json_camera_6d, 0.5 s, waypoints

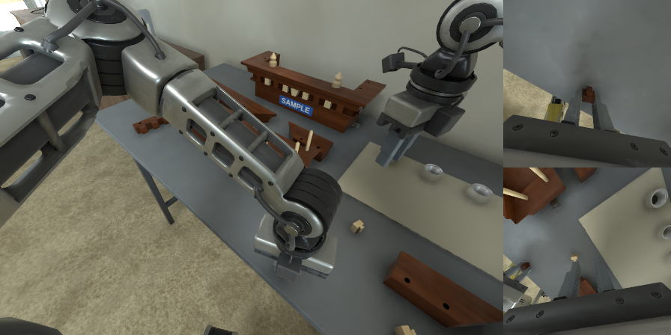R 251 -21 387, 0 69 72, 88 -34 33, 24. L 64 184 392, 0 69 72, 93 26 -25, 19. Base. Head 12 46. Camera 1227, 0 -69 -72
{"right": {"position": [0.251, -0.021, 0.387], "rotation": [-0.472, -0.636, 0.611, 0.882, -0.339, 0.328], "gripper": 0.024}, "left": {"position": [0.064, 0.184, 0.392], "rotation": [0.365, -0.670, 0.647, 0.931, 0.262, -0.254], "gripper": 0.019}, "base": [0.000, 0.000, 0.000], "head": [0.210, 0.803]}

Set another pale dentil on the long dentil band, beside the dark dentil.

{"right": {"position": [0.235, 0.019, 0.405], "rotation": [-0.472, -0.636, 0.611, 0.882, -0.339, 0.328], "gripper": 0.040}, "left": {"position": [0.051, 0.146, 0.382], "rotation": [0.357, -0.673, 0.648, 0.934, 0.256, -0.248], "gripper": 0.000}, "base": [0.000, 0.000, 0.000], "head": [0.210, 0.802]}
